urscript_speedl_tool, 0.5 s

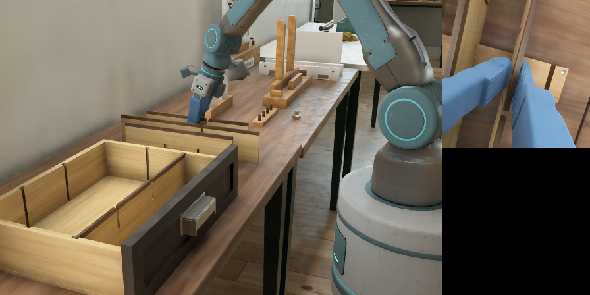R -70 448 1392, -30 95 12, 38 1 93, 8. Base. Camera 1328, 0 35 94, 100 0 0

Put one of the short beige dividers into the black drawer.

speedl(in_tool([0.007, 0.000, -0.021, 0.00, 0.00, 0.00]), a=5)
rq_move(255)
set_base([0.000, 0.000, 0.000])
